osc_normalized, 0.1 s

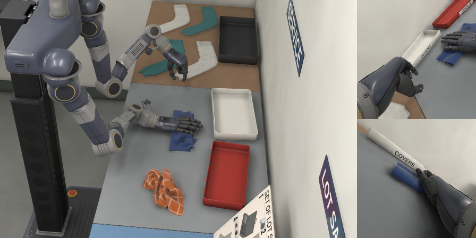R 470 116 757, 54 3 -84, 84 -4 54, 30, tips 57 104 74, 27 143 97, 4 154 102, -18 145 97, -40 123 85. L 436 332 906, 13 -5 -99, -93 35 -14, 17, tips 15 -24 124, 15 -70 126, 6 -44 74, -10 -41 66, -21 -39 60. Base. Camera 508 -1518 2175, -3 78 -63, 100 7 4

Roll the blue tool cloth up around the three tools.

[0.000, 0.000, 0.000, 0.000, 0.000, 0.000, 0.38, 0.000, 0.000, 0.000, 0.000, 0.000, 0.000, 0.000, 0.000, 0.000, 0.000, 0.000, 0.000, 0.000, 0.000, 0.000, 0.000, 0.000, 0.000, 0.000, 0.000, 0.000, 0.63, 0.000, 0.000, 0.000, 0.000, 0.000, 0.000, 0.000, 0.000, 0.000, 0.000, 0.000, 0.000, 0.000, 0.000, 0.000, 0.000, 0.000, 0.000]
